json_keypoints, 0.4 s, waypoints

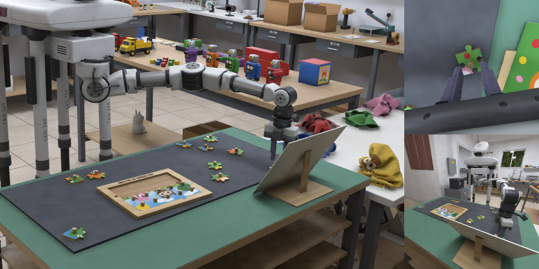R 863 295 52, 1 -2 -100, 99 17 0, 30. Base. Camera 1732 -1289 750, -57 75 -33, 78 62 5
{"arm": {"points": [861.7, 296.8, 171.9, 837.9, 290.3, 51.9, 887.3, 298.9, 52.1]}, "base": [0.0, 0.0, 0.000]}

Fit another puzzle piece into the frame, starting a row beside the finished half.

{"arm": {"points": [860.6, 296.5, 153.1, 842.2, 291.1, 33.0, 880.7, 297.7, 33.2]}}
